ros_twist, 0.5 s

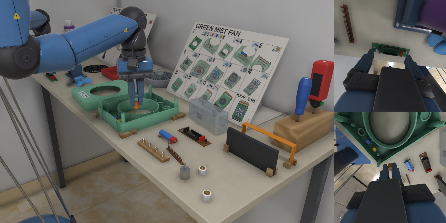R 387 -155 106, 0 -1 -100, 91 -42 0, 13. L 358 536 42, 0 0 -100, -4 -100 0, 88. Base. Camera -55 -854 451, 57 71 -42, 78 -62 0

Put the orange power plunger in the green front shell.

right_twist: {linear: {x: -0.042, y: 0.202, z: -0.050}, angular: {x: 0.00, y: -0.01, z: 0.68}}
right_gripper: {position: 0.007}
left_twist: {linear: {x: 0.000, y: 0.001, z: -0.001}, angular: {x: 0.00, y: 0.00, z: 0.00}}
left_gripper: {position: 0.088}
cmd_vel: {linear: {x: 0.000, y: 0.000}, angular: {z: 0.000}}
